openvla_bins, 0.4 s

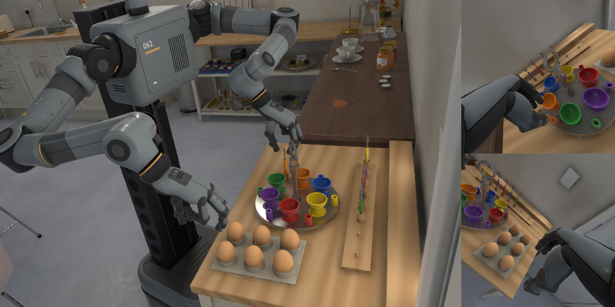R -61 137 763, 14 85 50, 95 2 -30, 67, tips 16 5 123, 27 88 124, 6 89 125, -13 40 66. L 148 -17 1040, 11 87 48, -93 -8 36, 22, tips 17 -28 124, 25 -66 125, 6 -66 124, -13 -40 66. Base. Camera 655, -14 -85 -50

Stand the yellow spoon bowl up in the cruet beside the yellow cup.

128 128 128 128 128 128 178 128 128 128 128 128 128 128 128 128 128 128 128 168 89 109 130 129 126 69 128 129 128 128 126 128 128 126 128 128 128 128 128 128 128
